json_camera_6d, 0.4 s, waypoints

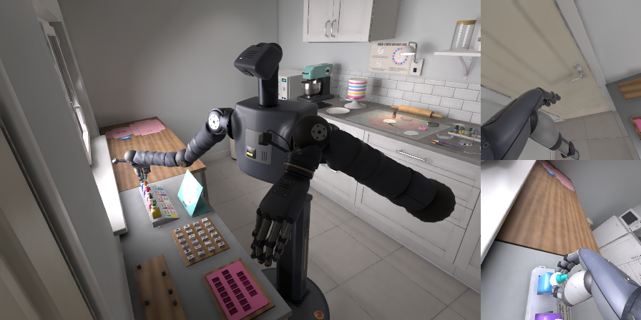R -579 114 1599, 7 90 44, -4 -43 90, 22, tips 15 28 124, 24 66 125, 6 65 125, -10 43 56, -22 42 51. L 71 158 549, 7 90 44, 67 -37 64, 96, tips 15 12 123, 21 -106 124, 4 -106 125, -13 -107 122, -28 -104 102. Base. Camera 860, -7 -90 -44
{"right": {"position": [-0.579, 0.114, 1.599], "rotation": [-0.997, 0.083, -0.006, -0.041, -0.433, 0.900], "gripper": 0.022, "thumb": [0.015, 0.028, 0.124], "index": [0.024, 0.066, 0.125], "middle": [0.006, 0.065, 0.125], "ring": [-0.010, 0.043, 0.056], "little": [-0.022, 0.042, 0.051]}, "left": {"position": [0.071, 0.158, 0.549], "rotation": [-0.737, -0.246, 0.629, 0.672, -0.366, 0.644], "gripper": 0.096, "thumb": [0.015, 0.012, 0.123], "index": [0.021, -0.106, 0.124], "middle": [0.004, -0.106, 0.125], "ring": [-0.013, -0.107, 0.122], "little": [-0.028, -0.104, 0.102]}, "base": [0.000, 0.000, 0.000]}

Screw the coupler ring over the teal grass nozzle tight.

{"right": {"position": [-0.579, 0.113, 1.599], "rotation": [-0.979, 0.149, -0.142, -0.192, -0.416, 0.889], "gripper": 0.028, "thumb": [0.014, 0.025, 0.124], "index": [0.024, 0.070, 0.125], "middle": [0.006, 0.069, 0.125], "ring": [-0.010, 0.041, 0.057], "little": [-0.022, 0.042, 0.051]}, "left": {"position": [0.071, 0.158, 0.549], "rotation": [-0.737, -0.246, 0.629, 0.672, -0.366, 0.644], "gripper": 0.096, "thumb": [0.015, 0.012, 0.123], "index": [0.021, -0.106, 0.124], "middle": [0.004, -0.106, 0.125], "ring": [-0.013, -0.107, 0.122], "little": [-0.028, -0.104, 0.102]}, "base": [0.000, 0.000, 0.000]}
